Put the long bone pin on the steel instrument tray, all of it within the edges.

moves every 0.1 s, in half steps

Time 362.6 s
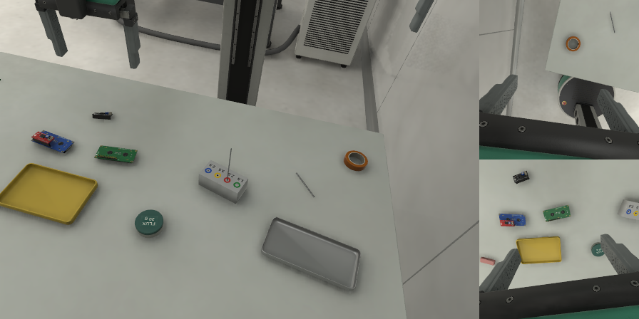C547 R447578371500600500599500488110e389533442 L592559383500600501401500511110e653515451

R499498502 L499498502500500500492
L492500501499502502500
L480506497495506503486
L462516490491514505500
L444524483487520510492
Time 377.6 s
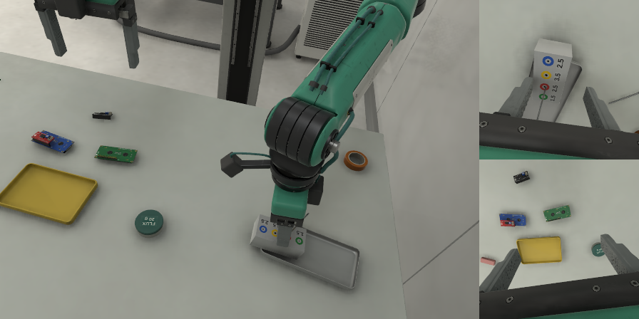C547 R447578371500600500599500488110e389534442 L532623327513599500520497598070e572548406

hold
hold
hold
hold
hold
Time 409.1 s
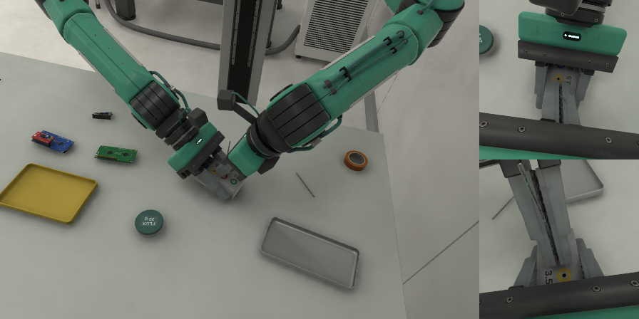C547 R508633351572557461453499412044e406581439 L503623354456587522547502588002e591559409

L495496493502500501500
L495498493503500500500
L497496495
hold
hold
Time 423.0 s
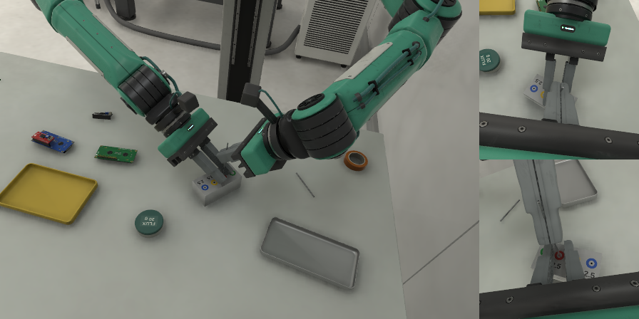C547 R504625352572557461453500412015e401577440 L502614354439572533547500588000e593562410

hold
hold
hold
hold
hold
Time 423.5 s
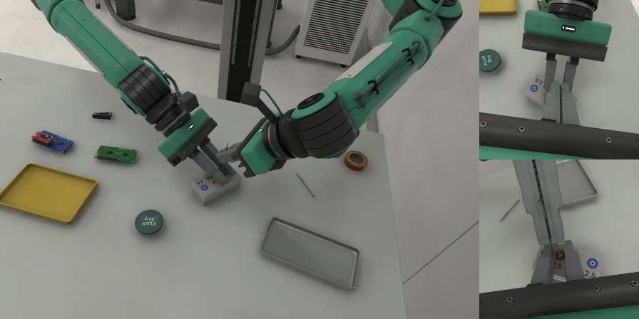C547 R504625352572557461453500412015e401577440 L502614354439572532547501588001e593562410

hold
hold
hold
hold
hold
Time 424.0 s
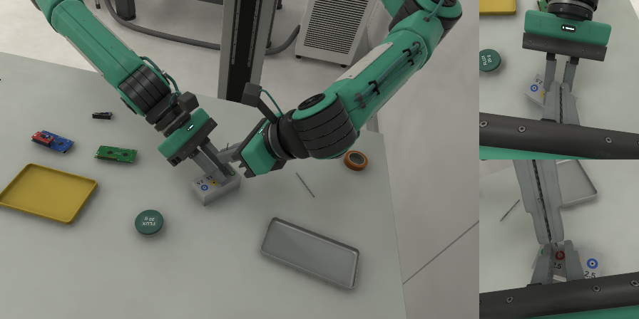C547 R504625352572557461453500412015e401577440 L502614354438572533547501588000e593563410

hold
hold
hold
hold
hold
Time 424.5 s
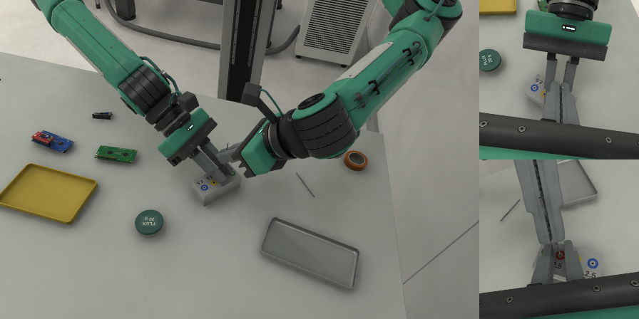C547 R504625353573557461453500412015e401577441 L502614354438572532547501588000e593562410

hold
hold
hold
hold
hold
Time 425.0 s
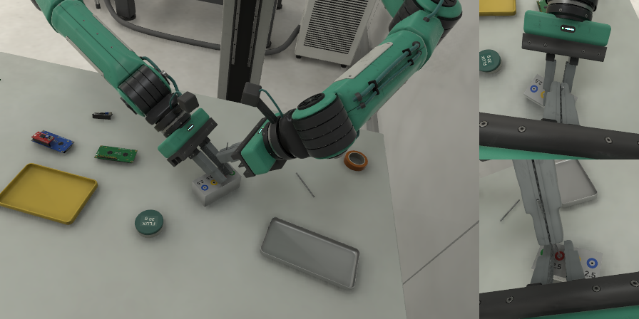C547 R504625352572557461453500412015e401577440 L502614354439572532547501588001e593563410

hold
hold
hold
hold
hold
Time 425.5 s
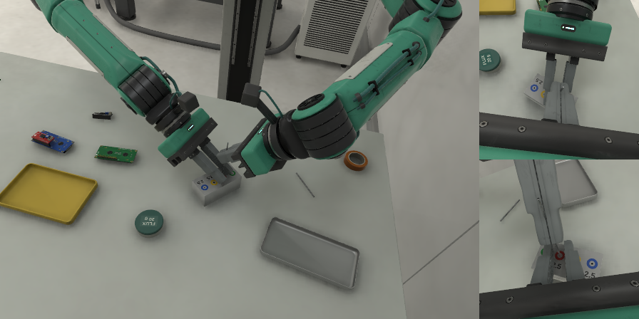C547 R504625352572557461453500412015e401577440 L502614354439572532547501588000e593563410

hold
hold
hold
hold
hold
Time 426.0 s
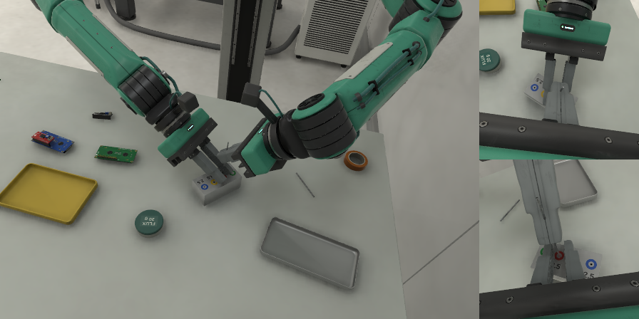C547 R504625352572557461453500412015e401577440 L502614354439572532547501588000e593563410

hold
hold
hold
hold
hold
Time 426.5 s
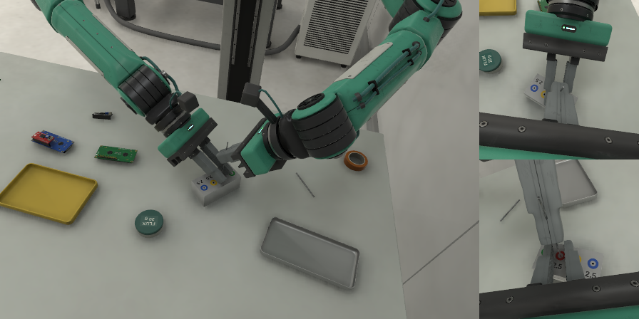C547 R504625352572557461453500412015e401577440 L502614354438572532547501588000e593563410

hold
hold
hold
hold
hold
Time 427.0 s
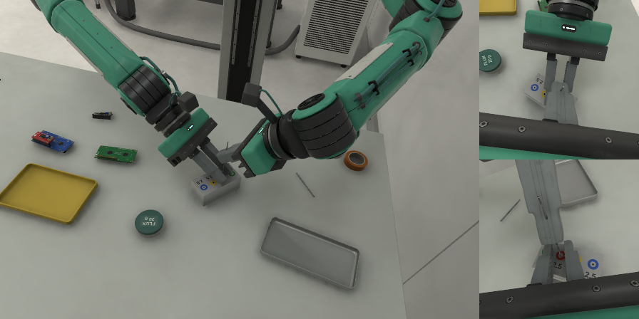C547 R504625353573557461453500412015e401578441 L502614354438572532547501588000e593563410

hold
hold
hold
hold
hold
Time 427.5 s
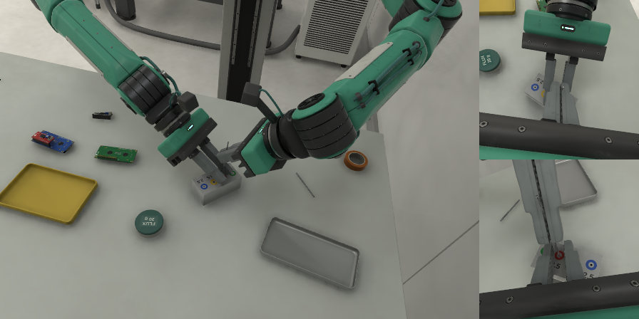C547 R504625352572557461453500412015e401577440 L502614354439572532548501588001e593562410

hold
hold
hold
hold
hold
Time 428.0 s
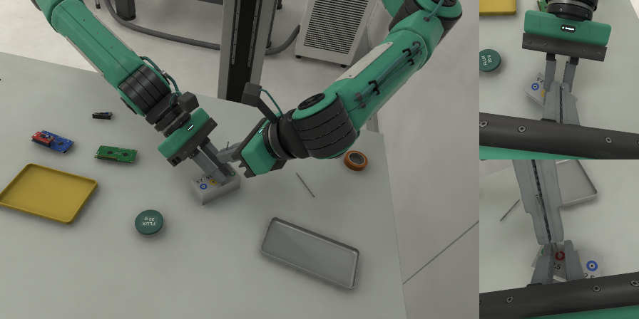C547 R504625352572557462453500412015e401577440 L502614354438572533547501588001e593563410

hold
hold
hold
hold
hold
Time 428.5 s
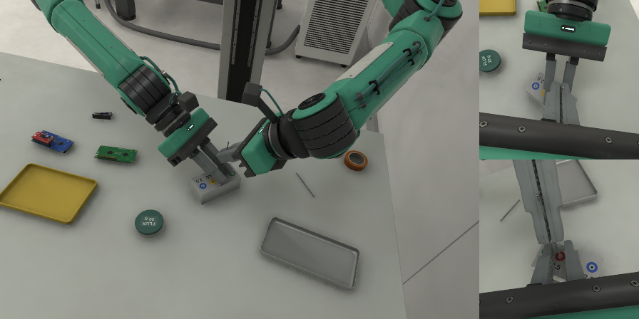C547 R504625352572557461453500412015e401577440 L502614354438572532547501588001e593563410

hold
hold
hold
hold
hold
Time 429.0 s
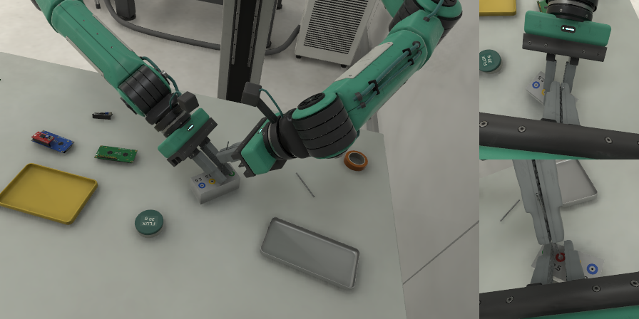C547 R504625352572557461453500412015e401577440 L502614354439572532547501588001e593563410

hold
hold
hold
hold
hold
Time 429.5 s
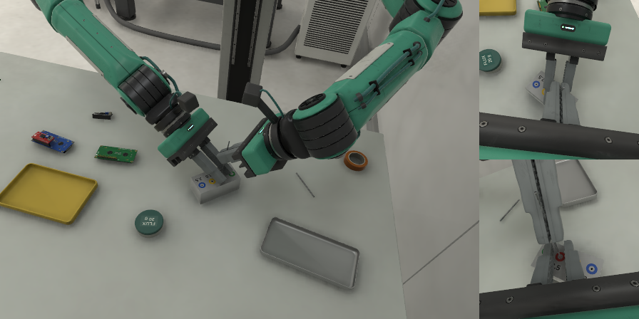C547 R504625352572557461453500412015e401577440 L502614354438572532547501588001e593563410

hold
hold
hold
L499496502
L500494500
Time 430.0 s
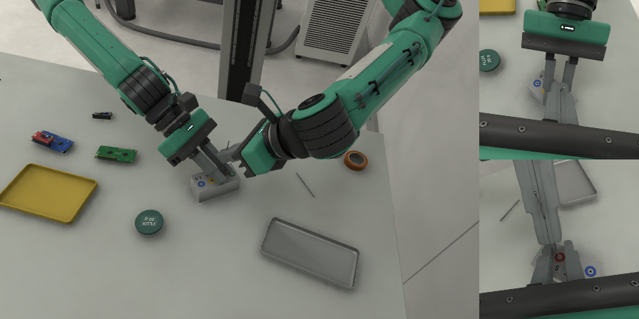C547 R504625352572557461453500412015e401577440 L502614355439572532547501588000e593563410

hold
L502492501
hold
hold
L499492502
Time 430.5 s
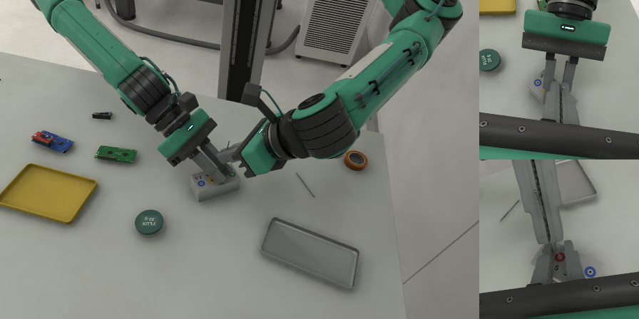C547 R504625352572557461453500412015e401577441 L502614354439572532547501588001e593562410

hold
hold
hold
L502492501
hold
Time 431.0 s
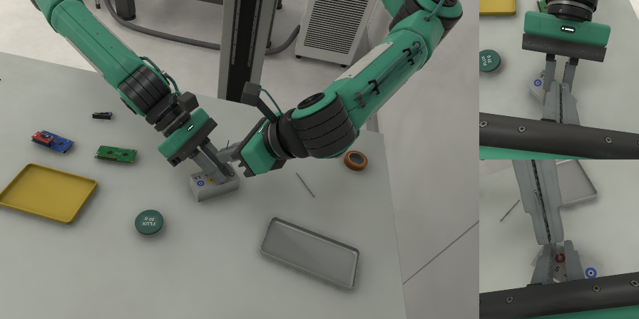C547 R504625352573557461453500412015e401577441 L502613355439572533547501588001e593562410

L502492501
hold
hold
L500492503
hold
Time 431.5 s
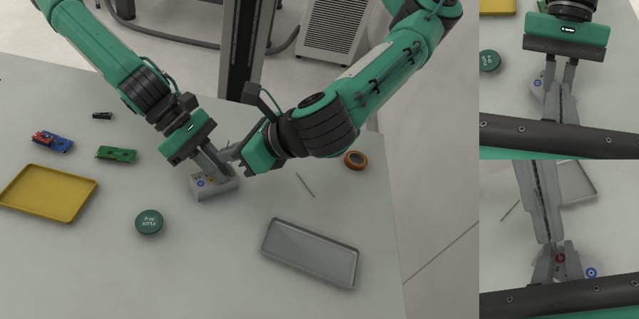C547 R504625352573557461453500412015e401577441 L502613354439572532547501588001e593562410

L502492501
hold
L502492501
hold
hold
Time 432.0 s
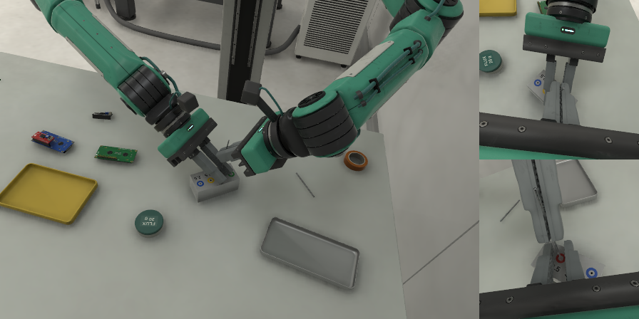C547 R504625352573557461453500412015e401577441 L502613354439572532547501588001e593562410

hold
L500492503
hold
hold
L502492501
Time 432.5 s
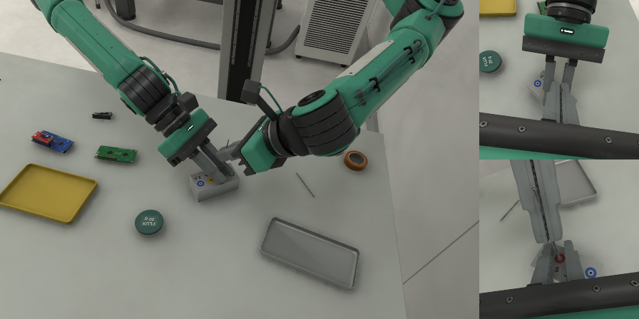C547 R504625352572557461453500412015e401577440 L502613354439572532547501588000e593562410

hold
hold
hold
hold
hold
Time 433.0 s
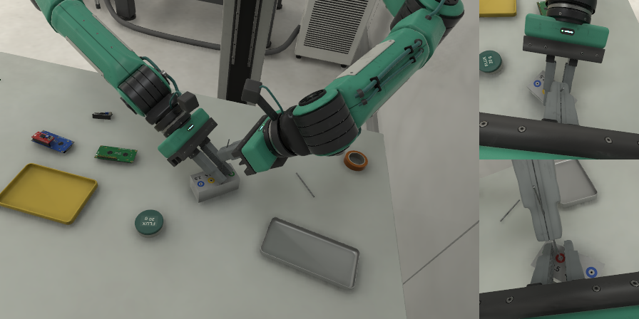C547 R504625352572557461453500412015e401577440 L502612354439572532547501588000e593562410

hold
L500494503
hold
hold
hold
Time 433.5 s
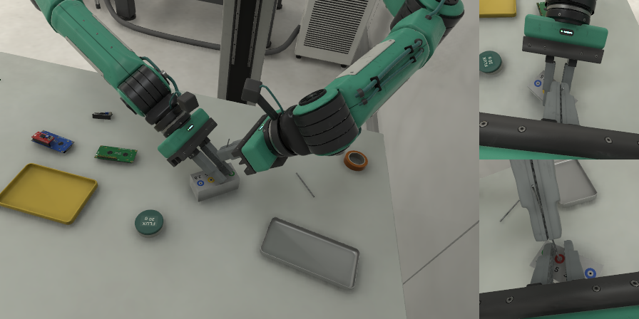C547 R504625352572557461453500412015e401577440 L502612354439572532547501588000e593562410

hold
hold
L502496501
hold
hold
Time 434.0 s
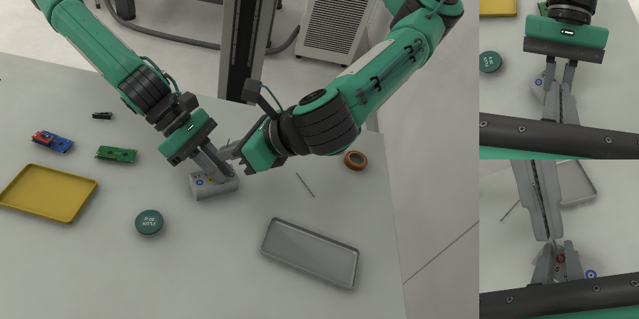C547 R504625352572557462453500412015e401577440 L502612354439572532547501588001e593562409

hold
hold
R499506502 L502496501
hold
hold
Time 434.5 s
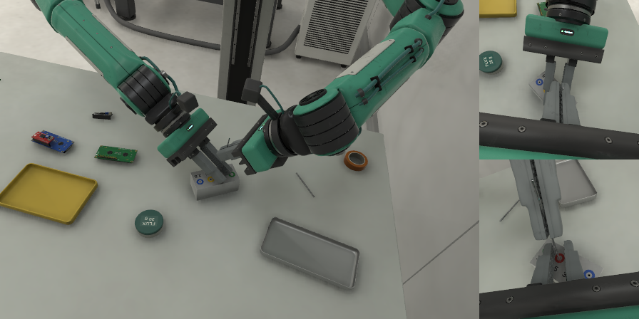C547 R504625352572557461453500412015e401577441 L502612354439572533547500588001e593562409

R499506504
L503496503
L502494501
R499506504
hold
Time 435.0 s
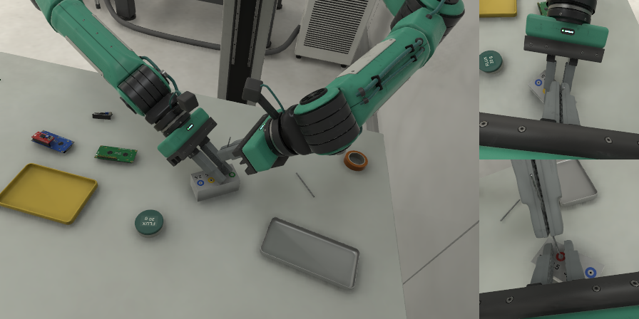C547 R504625353572557461453500412015e401577441 L502612354439572532547501588001e593562410

R497506503 L502494501
hold
hold
R499508504
R497506503
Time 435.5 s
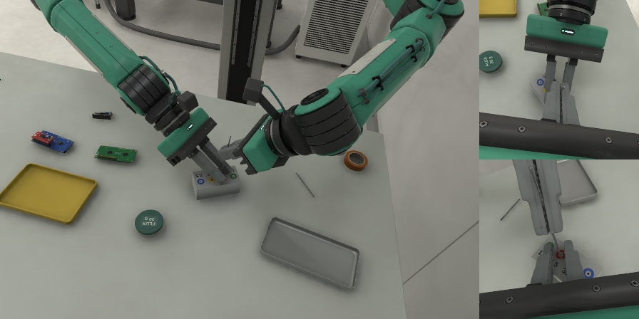C547 R503625353572557462453500412015e401577441 L503611354439572533547500588000e593561409

L502496501
hold
L502498501
R497506503
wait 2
R497502503 L504494501498500499500
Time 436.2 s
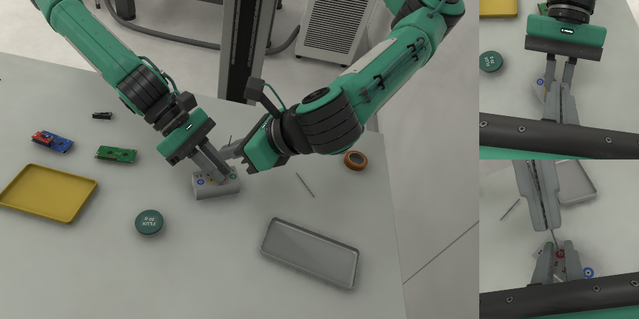C547 R503625353572557461453500412015e401577441 L503611354439572533547501588001e593561409

R499498504 L507488498497500497500
R500494503 L509488495498500496500
R500488503500500500540 L511490496497500495500
R500488503500494500540 L511492496493500489500
R500492503500488500540 L512492494491500485500
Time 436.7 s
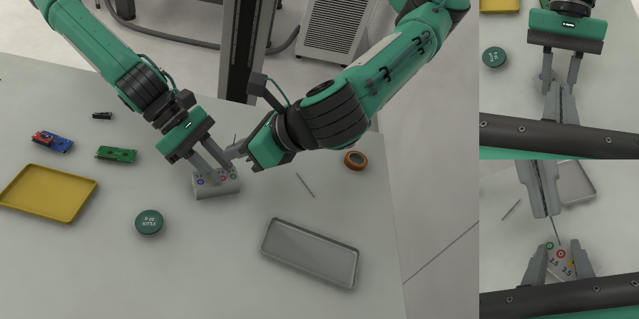C547 R503624353573558463454500411043e400577441 L505609352442576530547501588001e594558409

R502496504500478500532 L511494493491502485500
R500496503500470500500 L512496492491502485500
R502496504500464500500 L515498491491500485500e488478496
R503496505500462500500 L517494491491500485500e489472494
R502496507500462500500 L519494489490502484500e487476494
